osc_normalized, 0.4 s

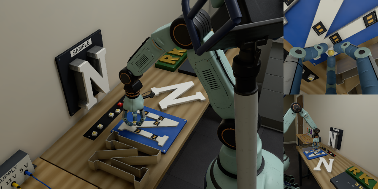R 402 -77 919, 1 0 -100, -34 94 -1, 17, tips 0 -15 146, 13 7 145, -16 11 146. Base. Camera -49 793 1798, 34 -72 -60, -92 -39 -5

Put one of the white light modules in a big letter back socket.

[-0.082, 0.005, -0.042, 0.013, -0.003, 0.019, 0.98, 0.000, 0.000, 0.000, 0.000, 0.000, 0.000, 0.000, 0.000, 0.000, 0.000, 0.000, 0.000]
